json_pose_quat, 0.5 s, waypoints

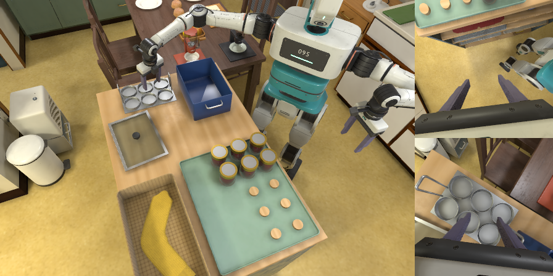R 449 -641 76, -5 -19 -98, -98 20 1, 77. L 322 330 178, 0 0 -100, -64 -77 0, 84. Base. Camera 1158 180 1068, -48 -32 -82, -55 83 0
{"right": {"position": [0.449, -0.641, 0.076], "rotation": [0.079, 0.629, -0.771, 0.060], "gripper": 0.077}, "left": {"position": [0.322, 0.330, 0.178], "rotation": [0.001, 0.941, -0.338, -0.001], "gripper": 0.084}, "base": [0.000, 0.000, 0.000]}

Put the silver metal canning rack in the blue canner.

{"right": {"position": [0.480, -0.662, 0.066], "rotation": [0.100, 0.451, -0.885, 0.051]}, "left": {"position": [0.322, 0.330, 0.179]}}
